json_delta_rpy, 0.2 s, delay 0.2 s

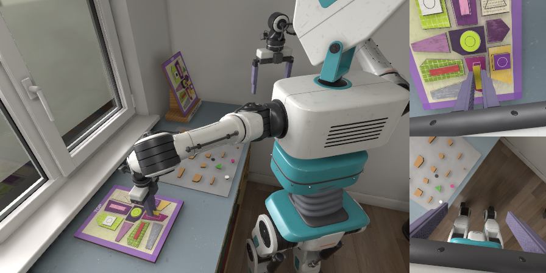R 370 40 1151, 0 0 -100, 0 -100 0, 128. L 130 599 810, 0 0 -100, 87 -49 0, 14. Base. Camera -491 485 1590, 80 -14 -59, -21 -98 -4

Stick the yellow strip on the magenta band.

{"left": {"position": {"x": 0.7, "y": 0.8, "z": -10.1}, "grip": 0.08}}
